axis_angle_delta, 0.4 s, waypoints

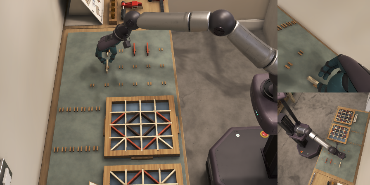R 780 -166 68, 3 0 -100, 100 2 3, 12, tips 15 33 124, 24 60 125, 7 60 125, -10 40 66, -21 39 59. Base. Camera 658 1020 1254, -1 -64 -77, -100 3 -2

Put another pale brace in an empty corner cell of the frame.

position: 0.5 -0.6 -2.9; rotation: -0.18 -0.18 -0.97 1.2; thumb: 0.0 0.1 0.0; index: 0.0 0.0 0.0; middle: 0.0 0.0 0.0; ring: 0.0 0.0 0.0; little: 0.1 0.0 0.0
base: 0.0 0.0 0.0
